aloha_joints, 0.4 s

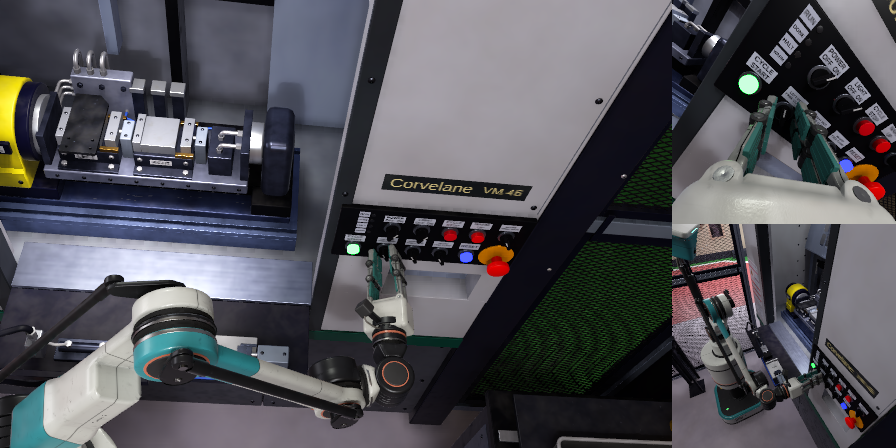R joints 79 39 138 90 79 -120, 404 -609 286, 100 0 0, 0 -87 50, 28. Torso joints 22. Camera -325 -361 1424, 58 -11 -81, 0 -99 13
[1.375, 0.673, 2.401, 1.568, 1.377, -2.093, 0.23, 0.022]

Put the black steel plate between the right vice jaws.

[1.413, 0.659, 2.413, 1.565, 1.415, -2.088, 0.23, 0.022]
